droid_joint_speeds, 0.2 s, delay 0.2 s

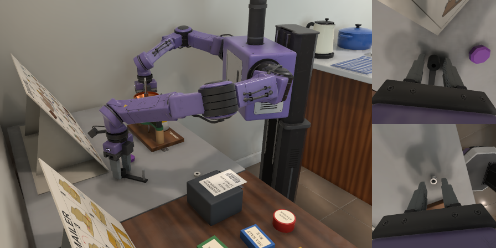R joints 102 56 72 112 -57 -96 -14, 469 -220 48, 0 0 -100, -99 -14 0, 33. L joints 102 43 64 83 -53 -88 -154, 577 254 21, 0 0 -100, -60 -80 0, 41. Torso joints 647. Base. Camera 489 1142 613, -13 -89 -44, -99 16 -2

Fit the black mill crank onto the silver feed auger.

[0.00, 0.00, 0.00, 0.00, 0.00, 0.00, 0.00, 0.64, -0.01, -0.01, 0.00, -0.02, 0.00, 0.00, 0.00, 0.99, 0.000, 0.000, 0.000, 0.00]
